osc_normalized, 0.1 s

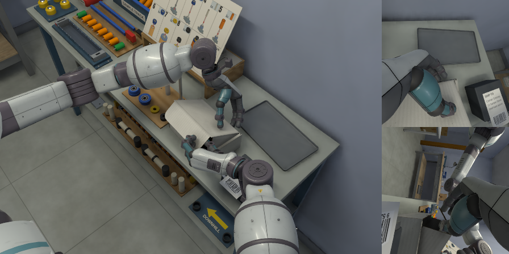R 678 -83 987, 48 77 -41, -78 59 19, 23, tips 19 36 153, 30 78 154, 6 80 154. L 825 -71 960, -53 -56 -64, -80 9 59, 72, tips 21 -12 153, 30 -104 155, 6 -103 155. Base. Camera 236 -541 1895, 41 46 -79, 75 -67 0

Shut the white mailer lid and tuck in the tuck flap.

[-0.017, -0.019, 0.003, -0.074, -0.020, -0.136, 0.42, 0.006, -0.014, -0.002, -0.001, 0.014, -0.004, 0.000, 0.000, 0.000, 0.000, 0.000, 0.000, 0.000, 0.000, 0.000, -0.20, 0.000, 0.000, 0.000, 0.000, 0.000, 0.000, 0.001, -0.009, 0.000, 0.000, 0.000, 0.000]
